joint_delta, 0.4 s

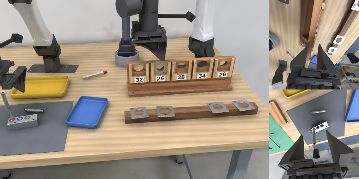R joints 1 25 75 80 89 0, 398 -294 117, 0 1 -100, -2 100 1, 75. L joints 50 1 99 80 90 -32, 230 134 142, 0 0 -100, 99 15 0, 30. Camera 995 97 501, -84 -6 -54, -5 100 -2

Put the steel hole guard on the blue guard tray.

L506500515486500504488
